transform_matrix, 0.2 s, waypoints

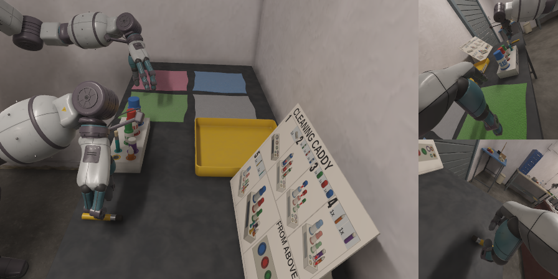R 680 -313 50, 2 0 -100, -5 -100 0, 15, tips 25 33 134, 26 83 135, 9 54 93. L 684 320 97, 14 -22 -97, -48 84 -26, 119, tips 21 14 152, 30 -130 154, 6 -130 154. Base. Camera 881 -876 611, 6 84 -54, 100 -3 6
right matrix: 0.999 -0.046 0.021 0.680 -0.046 -0.999 0.003 -0.313 0.021 -0.004 -1.000 0.050; gripper: 0.015; thumb: 0.025 0.033 0.134; index: 0.026 0.083 0.135; middle: 0.009 0.054 0.093
left matrix: -0.868 -0.477 0.137 0.684 -0.497 0.839 -0.223 0.320 -0.009 -0.261 -0.965 0.097; gripper: 0.119; thumb: 0.021 0.014 0.152; index: 0.030 -0.130 0.154; middle: 0.006 -0.130 0.154
base: 0.000 0.000 0.000

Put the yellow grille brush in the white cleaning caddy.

right matrix: 0.999 -0.046 0.021 0.680 -0.046 -0.999 0.003 -0.312 0.021 -0.004 -1.000 0.045; gripper: 0.014; middle: 0.009 0.054 0.092
left matrix: -0.868 -0.477 0.137 0.684 -0.496 0.839 -0.223 0.320 -0.009 -0.261 -0.965 0.097
